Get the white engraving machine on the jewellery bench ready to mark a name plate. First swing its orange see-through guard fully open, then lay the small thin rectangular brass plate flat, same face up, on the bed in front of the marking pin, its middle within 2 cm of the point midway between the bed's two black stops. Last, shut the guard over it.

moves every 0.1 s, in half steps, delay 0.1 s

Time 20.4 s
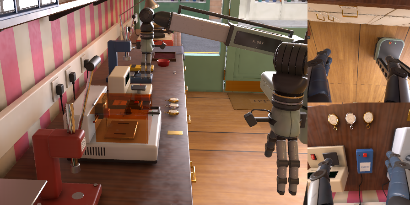C520 R494600621500600500493500400126t500425646i512574647m488574647e518544620 L569599415500600500507500600126t500575645i512426647m488426647e582544435

R499498502 L499498502
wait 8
R503500499t500501500i500499500m500499500 L499498504t500499500i500501500m500501500
R506506489t500512500i500488500m500488500 L490498520499500502500t500488500i500512500m500512500
R511512476 L480498542500500506500
R516518463t500511499i500489499m500489499 L467498567501500509500t500489500i500511500m500511500
R521522455t500507499i500490499m500490499 L456498584502500511500t500492499i500511499m500511499
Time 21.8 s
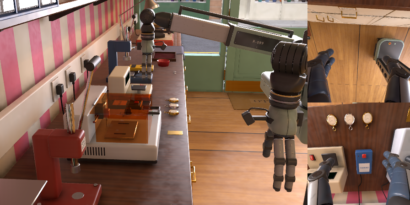C520 R495601619500600500493500400110t500436646i512563647m488563647e520546617 L566599420498600500507500600110t500565646i512437647m488437647e582544441

R527528444t500506500i500489500m500489500 L448498600501500513500t500494500i500511500m500511500
R531532435500498500500t500506500i500488500m500488500 L442496611501500515500t500494500i500511500m500511500
R534536427t500506500i500488499m500488499 L440496614500500517500t500494500i500505500m500505500
R535536423t500507500i500488495m500488495 L438498616502500518500t500493500i500505500m500505500
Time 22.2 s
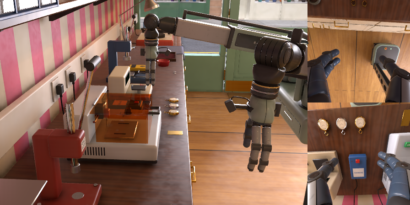C520 R500607608500600500494500400090t500443646i512550647m488550647e525551607 L556599438490599500507501600091t500557646i512449647m488449647e579545458

R535538423t500508500i500488490m500488490 L440498616502500518500t500492500i500505500m500505500
R535538423t500509500i500486485m500486485 L440498616503500516500t500497500i500501500m500501500
R535538423t500509497i500493491m500493491 L440498616503500516500t500494500i500508500m500508500
R535536423498498499500t500509493i500496493m500496493 L439498618503500516500t500499500i500502500m500502500
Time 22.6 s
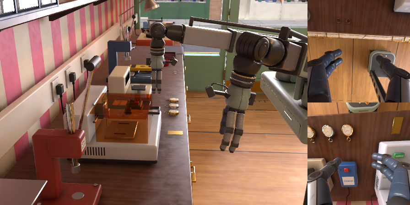C520 R506614594500600501494501400064t500452646i512533635m488533635e532557595 L545599458480598501506501600081t500550646i512452647m488452647e576546475

R534536427t500509490i500499497m500499497 L438498616502500518500t500497500
R533534429t500511487 L438498616502500518500t500494500i500505500m500505500
R529532434t500512494i500497499m500497499 L440498616502500518500t500483498i500513499m500513499
R528530436t500499500i500499500m500499500 L440500614502500518500t500498500i500502500m500502500
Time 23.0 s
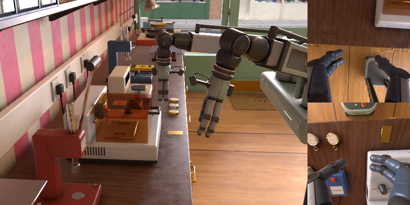C520 R512620581500600500495500400049t500465634i512531630m488531630e537562585 L533599479470595501506501600071t500545646i512457647m488457647e573548492

R526528441t500500498 L444500609503500516500t500504500i500495500m500495500
R527526446500498500500t500501498i500498499m500498499 L446498604503500516500
R523524449t500510496i500493498m500493498 L449498596503500514500
R522524453t500501498i500501500m500501500 L454498590503500514500
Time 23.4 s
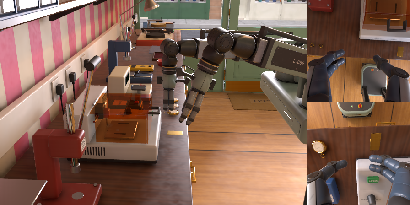C520 R517626570500600500496500400044t500468632i512529630m488529630e541567576 L523599499461592502506501600072t500546646i512456647m488456647e569550506

R520520456 L457500580502502511500
R519518460t500496499 L462498573500502511500
R516516463 L467498565501500509500
R514516469 L470498557501500509500
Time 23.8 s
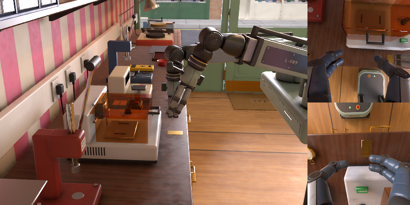C520 R521630562500600500496500400045t500468630i512530630m488530630e544570570 L515599513455589502506500600074t500546646i512455647m488455647e566551516

R512514473 L476500549502500507500
R511510476 L479498539502500507500
R507506486 L488498526
hold
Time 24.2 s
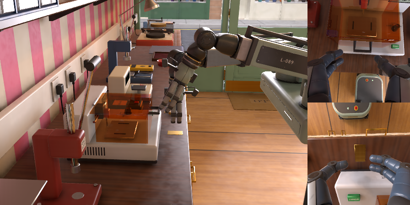C520 R523632557500600500496500400045t500468630i512531630m488531630e546572566 L510599521451587503506500600074t500546646i512455647m488455647e564552521

hold
hold
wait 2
R500496500
hold
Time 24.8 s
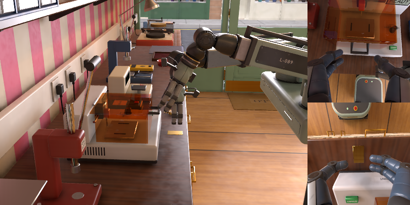C520 R523633557500600500496500400045t500468630i512531630m488531630e546572566 L510599522450587503506500600074t500546646i512455647m488455647e565552522

hold
hold
R501512503 L493508502499500502500
R503526503500502500500 L488522504500502504500
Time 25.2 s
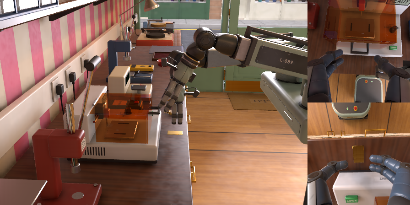C520 R523633557500600500496500400045t500468630i512531630m488531630e546572566 L510599522450587503506500600074t500546646i512455647m488455647e564552522

R504536501500504500500 L483534506500502506500
R502538501 L481538506500502506500
R502534501 L483538504500500506500
R502532501500502500500 L489538502500500504500
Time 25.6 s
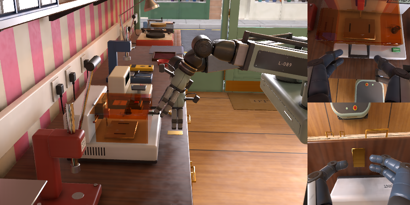C520 R523640557500600500494500400045t500468630i512531630m488531630e546577566 L506606523447585503507500600074t500546646i512455647m488455647e563558522

R502528501 L493534502
R500524500 L495532502
R500522500 L496526500
R500518500 L496522500
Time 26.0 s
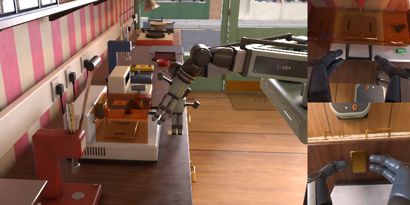C520 R524645557500600500493500400045t500468630i512531630m488531630e546582566 L505612523446584504507500600074t500546646i512455647m488455647e563563522

L497512501
hold
hold
L500500500
Ri500501501m500501501
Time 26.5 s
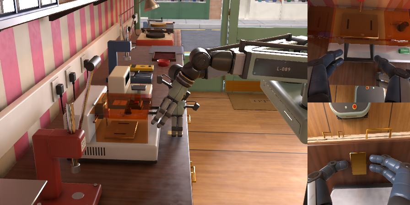C520 R524646557500600500493500400045t500468629i512531630m488531630e546582566 L505614523446584504507500600074t500546646i512455647m488455647e562565522

Rt500507500i500496501m500496501 Lt500494500i500506500m500506500
Lt500488500i500512500m500512500
Ri500495501m500495501 Lt500488500i500512500m500512500
Ri500495500m500495500 Lt500488500i500512500m500512500
Rt500502500i500495500m500495500 Lt500498500i500501500m500501500
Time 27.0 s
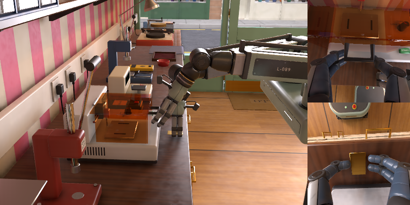C520 R524646557500600500493500400034t500475629i512526630m488526630e546582566 L505614523446584504507500600051t500534646i512466647m488466647e563565522

Ri500495500m500495500 Lt500494498i500505499m500505499
Rt500497500i500495500m500495500 Lt500499500i500501500m500501500
Ri500496500m500496500 Lt500493499i500505499m500505499
Ri500496500m500496500 Lt500497501i500504501m500504501
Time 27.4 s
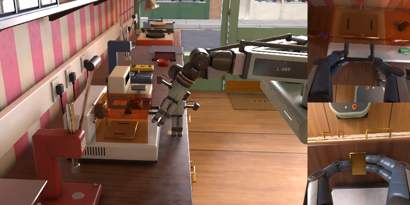C520 R524646557500600500493500400030t500474629i512521630m488521630e546582566 L505614523446584504507500600044t500530645i512469646m488469646e562565522

Ri500496501m500496501 Lt500497500i500503500m500503500
Ri500496501m500496501 Lt500492498i500507499m500507499
Rt500502500i500501500m500501500 Lt500501500i500501500m500501500
Rt500506499i500499499m500499499
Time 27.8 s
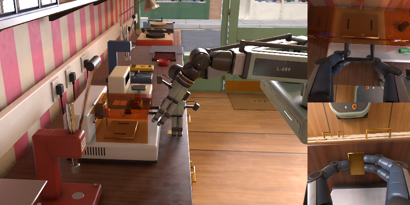C520 R524646557500600500493500400029t500472629i512518631m488518630e546582566 L505614523446584504507500600032t500524644i512475646m488475646e563565522

Lt500504501
Rt500506499i500497499m500497499 L500496500
R500496500t500506499m500496499 L504482501
R500488500i500496499 L506464500499500502500
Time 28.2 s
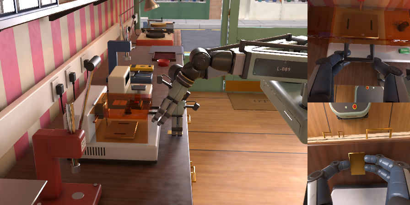C520 R524646557500600500493500400028t500474630i512519630m488520630e546582566 L505613523446584504507500600037t500528645i512473647m488473647e563564522

R500474500t500507498i500495498m500495498 L506440500
R500460500 L506418500501500503500
R502444501t500508496i500493497m500493497 L500396500500500504500
R502434501 L491382501501500509500i500501500
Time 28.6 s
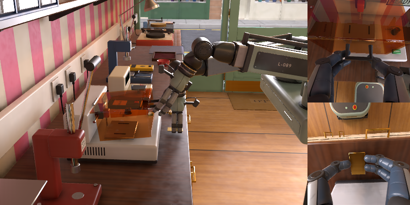C520 R524640557500600500493500400028t500474630i512519631m488520631e547577566 L506600523445583504507500600039t500528645i512472647m488473647e564555522

R501426503t500509496 L475374504500500513500
R499426502 L462374505501500515500
R499430502t500510495i500492497m500492497 L449380506501500520500i500502499
R500436500 L440388506502500522500i500503499
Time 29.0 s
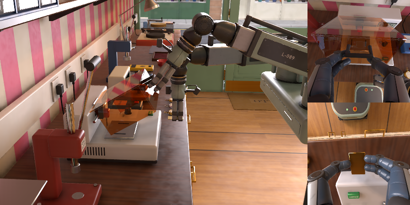C520 R524627557500600500493500400028t500474630i512519631m488519631e547567567 L499578523438578504507500600039t500528645i512471647m488473647e561539522

R500444500 L436396506502500524500
R500450500 L433404507500500523500
R500456500 L431416507500500523500i500503499
R502462501 L427426507501500522500i500503499
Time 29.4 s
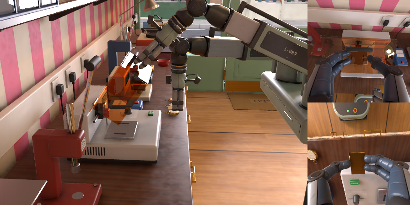C520 R524617557500600500493500400028t500474630i512519631m488519631e546559566 L487561524428569505507500600038t500528645i512472647m488473647e554529522

R502476501 L427440507501500520500i500503499
L427450507502502518500
R499496502 L431460508502502518500
L433466507501500515500
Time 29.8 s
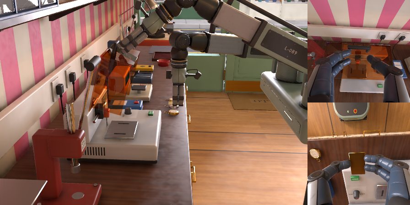C520 R524615557500600500493500400028t500474630i512519631m488519631e546557566 L474551525420560506507500600037t500528645i512474646m488473647e545524523

L438474507501500515500
L442480506500500513500
L447486504500500511500i500500501
L454490504501500509500i500499501
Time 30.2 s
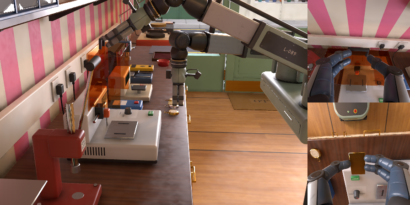C520 R524614557500600500493500400028t500474630i512519631m488519631e546557566 L463547526416554506507500600037t500528645i512475646m488473647e537524523

L461492502501500509500
L467494503i500498501
L480496503500500504500i500498501
Li500497501
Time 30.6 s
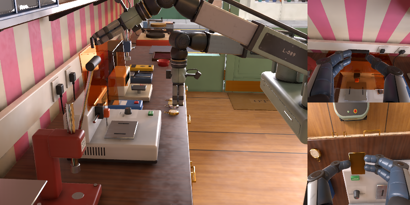C520 R524614557500600500493500400028t500474630i512519631m488519631e546557566 L457545526414550506507500600037t500528645i512476646m488473647e533524523

L493502502
Li500496501
Li500496502
Li500495502
hold
R497500501 Li500494502
R496500500
Li500493502
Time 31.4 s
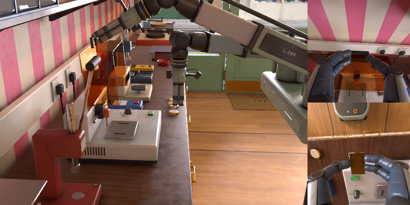C520 R524614557500600500493500400028t500474630i512519631m488519631e546557566 L457545526413550506506500600037t500528645i512475646m488473647e533525524

hold
hold
R484500486500500506500 L498502499t500506500i500486502m500494500
R467500468501500515500 L503502499t500518500i500471501m500482500
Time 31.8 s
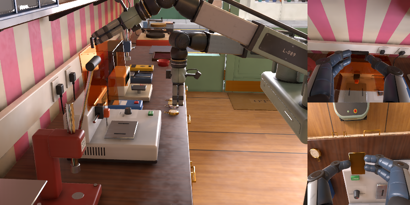C520 R523614556499600500493500400028t500474630i512519631m488519631e546557566 L457545527413550506506500600038t500529645i512474646m488472647e533525524

R446500450502500522500 Li500467500m500482500
R435500440502500529500 L503500499t500513500i500481499
R431500434501500530500 Li500500499
R429500433501500532500 Li500508500
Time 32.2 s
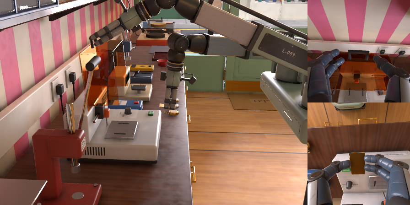C520 R512615546484599501493500400028t500474630i512519631m488519631e544557557 L458546526414550506507500600077t500546645i512447647m488455647e533525523

R427500437501500530500 L502498501
R428502441502500529500
R432504447502500524500 Li500502500
R434508454501500520500
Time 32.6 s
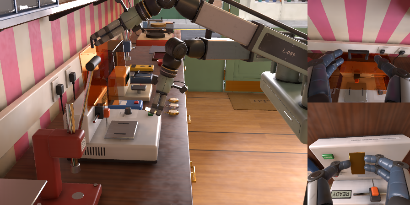C520 R498615535467594503493501400028t500474630i512519631m488519631e540560546 L458546526414550506507500600075t500546645i512454647m488455647e534525523

R437510462501500515500
R439512469500500513500 L499498502
R443514475498500510500 L490500503
R446514478499500508500 L480500503
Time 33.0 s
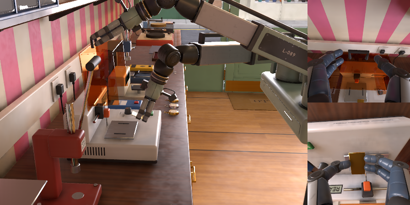C520 R487618529460592503493500400028t500474630i512519631m488519631e533563540 L457546526414550506507500600075t500546645i512454647m488455647e533525523

R453516483500500506500 L471502504
R458516487 L466500505
R466518489 L466500505
R470518493 L469500503
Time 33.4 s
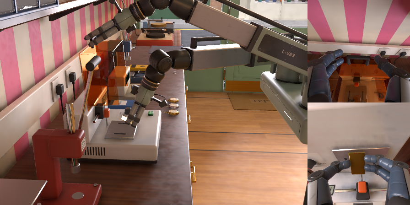C520 R479621526458591503493500400028t500474630i512519631m488519631e526567537 L451546527414550506507500600075t500546645i512454647m488455647e528525524

R478520496 L476502502
R485520501 L484500503
L493500502
R497506501
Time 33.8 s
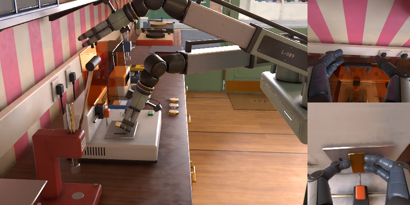C520 R476624525458590503493500400025t500475630i512520631m488514628e523569536 L448547527414550506507500600075t500546645i512454647m488455647e524525524

Rt500510495i500492498m500499500
hold
hold
Rt500505498i500496499 Lt500489500i500512500m500512500
Rt500499500i500499500
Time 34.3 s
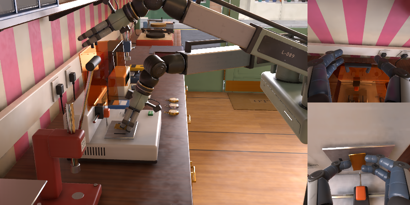C520 R476624525458590503493500400024t500476630i512521631m488512628e523569536 L448547527414550506507500600074t500546645i512454647m488455647e524525524

Rt500497500i500502500m500502500 Lt500488500i500512500m500512500
Rt500495500i500504500m500504499 Lt500499500i500501500m500501500
Rt500490501i500512501m500515501 Lt500495499i500504499m500504499
Rt500494500i500514501m500516502 Lt500495500i500505500m500505500
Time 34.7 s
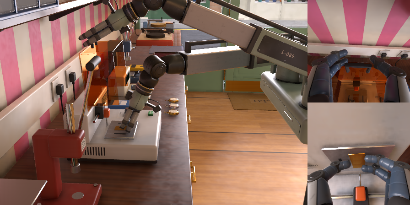C520 R476625525458590503493500400028t500472630i512521629m488515628e523570536 L448547527414550506507500600053t500536646i512465647m488466647e524525524

Ri500515501m500514502 Lt500495500i500505500m500505500
Ri500512501 Lt500499500i500501500m500501500
Ri500510502 Lt500494499i500505499m500505499
Ri500507502 Lt500499500i500501500m500500501
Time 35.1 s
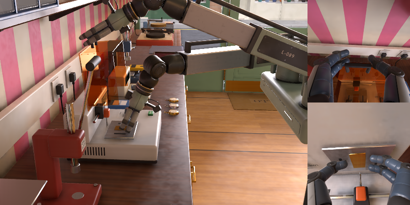C520 R475625525457590503493500400047t500467630i512533629m488530630e523570536 L448547527414550506507500600045t500531645i512469647m488470646e524525524

Rm500501501 Lt500495499i500504499m500504499
R501498498i500503503 Lt500501501i500500501m500499501
R504490500t500501500i500502503 L500498500
R513478500i500501503 Lt500502501
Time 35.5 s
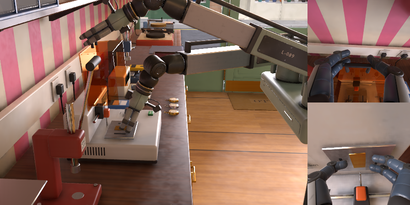C520 R475624525457590503493500400049t500467630i512536630m488531631e523569536 L448547527414550506507500600040t500529645i512472646m488472646e524525524

R531466503i500499502 Lt500502500
R553458507501500498500i500495499 Lt500501500
R574452515500500494500i500494499
R592448523499500491500i500495498 Lt500499500
